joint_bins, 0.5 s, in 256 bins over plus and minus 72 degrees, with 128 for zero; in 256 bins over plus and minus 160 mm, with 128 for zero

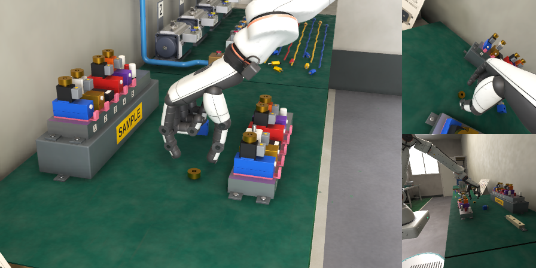R joints -30 14 110 -46 33 50, 609 271 59, -1 0 -100, 100 2 -1, 31, tips 21 30 177, 22 103 178, 9 62 105, -14 57 94, -30 55 84. Torso joints 396. Base. Camera 350 1157 517, 24 -88 -41, -96 -27 2

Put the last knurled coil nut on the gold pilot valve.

128 129 128 128 126 128 58 128 128 128 128 128 128 128 128 128 128 128 128 128 128 128 128 128 128 128
